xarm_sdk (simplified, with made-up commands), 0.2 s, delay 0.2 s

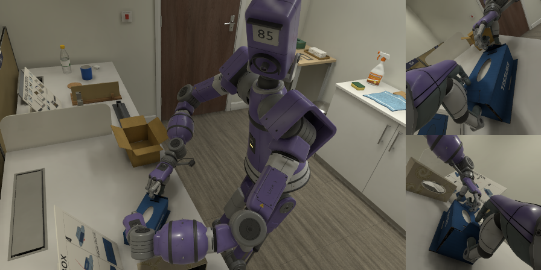R 419 11 902, 37 41 -84, 56 62 55, 24, tips 16 19 107, 16 74 108, 6 43 74, -10 40 66. L 502 144 888, 3 -27 -96, -12 95 -27, 33, tips 16 -14 109, 15 -80 110, 6 -43 74, -10 -40 66. Base. Camera 539 805 1769, -28 -77 -57, -95 29 8
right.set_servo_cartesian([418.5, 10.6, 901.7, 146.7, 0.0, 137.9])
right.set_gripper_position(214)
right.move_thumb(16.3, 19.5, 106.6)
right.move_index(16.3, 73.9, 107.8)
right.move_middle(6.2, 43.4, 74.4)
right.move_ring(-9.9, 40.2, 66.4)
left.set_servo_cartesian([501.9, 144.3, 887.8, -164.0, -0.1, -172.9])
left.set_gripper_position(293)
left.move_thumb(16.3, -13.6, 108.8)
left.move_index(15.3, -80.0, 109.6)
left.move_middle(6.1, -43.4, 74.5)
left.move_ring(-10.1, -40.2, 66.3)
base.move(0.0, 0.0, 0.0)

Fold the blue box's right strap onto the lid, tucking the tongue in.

right.set_servo_cartesian([416.8, 6.8, 898.3, 149.9, 0.0, 137.9])
right.set_gripper_position(160)
right.move_thumb(16.9, 25.7, 104.6)
right.move_index(17.5, 66.2, 105.5)
right.move_middle(6.2, 43.4, 72.9)
right.move_ring(-9.9, 40.2, 64.4)
left.set_servo_cartesian([500.2, 144.2, 881.0, -164.8, -0.5, -172.7])
left.set_gripper_position(161)
left.move_thumb(18.6, -15.7, 107.7)
left.move_index(16.3, -74.2, 110.7)
left.move_middle(6.1, -43.4, 74.6)
left.move_ring(-10.1, -40.7, 65.8)
base.move(-0.1, -0.2, 0.0)
